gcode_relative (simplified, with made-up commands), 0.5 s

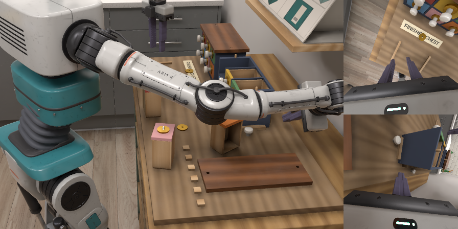R 510 -515 68, 33 66 -68, 38 56 73, 0. L 509 85 106, 0 0 -100, 1 -100 0, 42. Base. Camera -479 -1100 724, 57 64 -51, 75 -66 2

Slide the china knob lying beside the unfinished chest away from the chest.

T1 G91 G1 X40.8 Y60.8 Z-0.2 A0.2 B0.5 C0.0 S0.0
